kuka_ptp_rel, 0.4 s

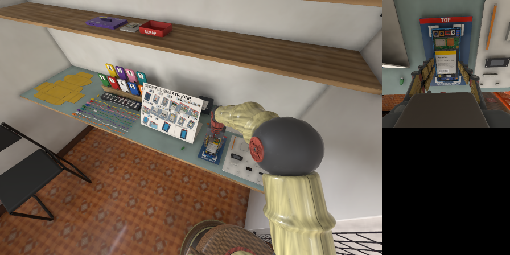R joints -37 14 36 84 0 45 28, 499 352 851, 0 0 -100, 15 -99 0, 68. Torso joints 130. Camera 41 234 1613, 52 31 -79, 52 -86 0

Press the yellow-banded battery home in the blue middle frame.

PTP_REL {A1 -0.06, A2 0.08, A3 -0.07, A4 -0.08, A5 -0.03, A6 0.24, A7 0.07}
GRIP(23.4)
